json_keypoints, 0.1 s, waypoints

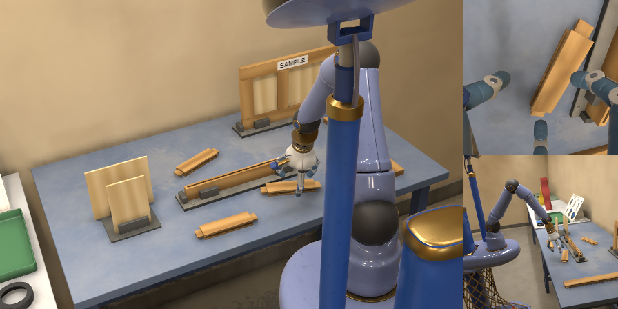R 526 -43 72, 27 -2 -96, 91 -32 27, 77, tips 0 -47 147, 40 23 146, -40 23 146. Base. Camera -775 564 1106, 80 -25 -55, -33 -94 -5
{"arm": {"points": [493.5, -39.6, 187.4, 482.0, -27.0, 59.0, 570.5, -58.2, 85.0], "thumb": [0.0, -47.0, 146.7], "index": [40.4, 23.3, 146.4], "middle": [-40.3, 23.1, 146.4]}, "base": [0.0, 0.0, 0.000]}

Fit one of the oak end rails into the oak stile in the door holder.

{"arm": {"points": [493.6, -39.8, 188.0, 482.8, -26.5, 59.6, 571.1, -58.7, 86.0], "thumb": [0.0, -46.3, 146.8], "index": [40.2, 23.2, 146.4], "middle": [-40.2, 23.2, 146.4]}, "base": [53.5, -35.6, 0.088]}
